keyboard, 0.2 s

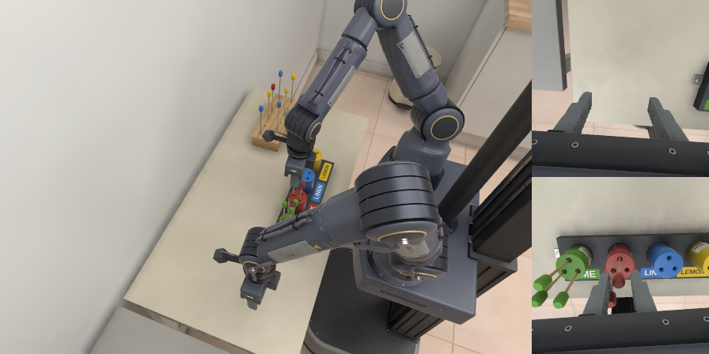R 102 843 621, 1 100 0, 29 -1 96, 25. L 1 877 310, 0 100 0, 35 0 94, 70. Base. Camera 1023, 2 80 60, 100 -2 0

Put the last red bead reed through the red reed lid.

R> r18 w4
